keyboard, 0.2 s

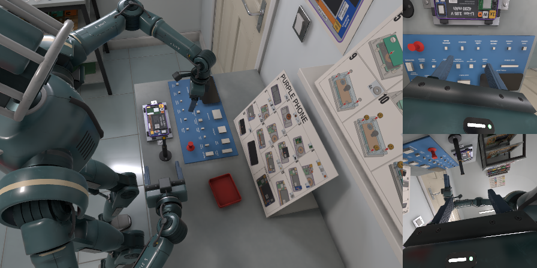R -86 814 432, -21 26 94, -98 0 -21, 80. L -4 909 783, -21 98 -1, 1 2 100, 73. Base. Camera 1004, 3 82 57, 100 -4 0

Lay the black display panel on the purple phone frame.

L> d13 f10 w28 k1 e16 l2 z5
